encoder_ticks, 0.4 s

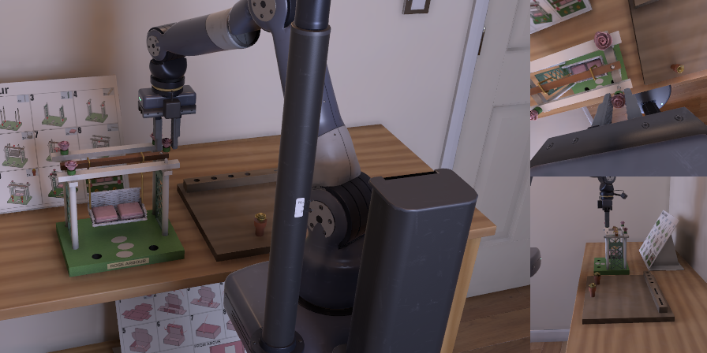R joints -25 33 80 0 66 24, 488 199 255, 0 1 -100, 2 -100 -1, 23. Torso joints 567. Base. Camera -956 584 1021, 80 -34 -49, -35 -93 8
1767,2429,2964,2053,2799,2316,23,567,0,0,2048

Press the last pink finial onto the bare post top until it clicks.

1768,2439,2974,2053,2779,2315,1,567,0,0,2048
